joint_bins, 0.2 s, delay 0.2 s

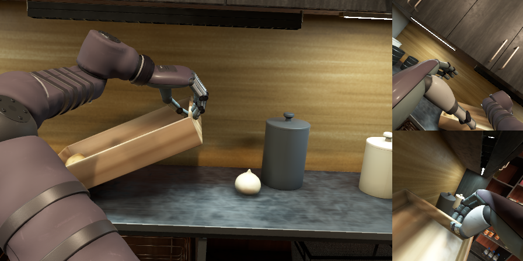R joints 110 -71 94 78 -12 59 93, 677 -167 229, 35 -38 -86, 19 -87 46, 2, tips 17 36 139, 21 54 140, 4 51 141, -12 48 135, -27 51 121. L joints -36 -63 -14 147 69 -19 -32, 380 220 311, 75 -66 -4, -63 -70 -34, 114, tips 15 24 137, 21 -109 141, 4 -109 141, -13 -110 136, -28 -111 118. Torso joints 534. Camera -189 -162 433, 96 -3 -28, -1 -100 4

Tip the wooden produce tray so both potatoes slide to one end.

129 132 130 139 136 116 130 0 127 128 128 128 128 128 128 128 128 128 128 128 128 128 128 128 128 128 128 128 128 128 255 128 128 128 128 128 128 128 128 128 128 128 128 128 128 128 128
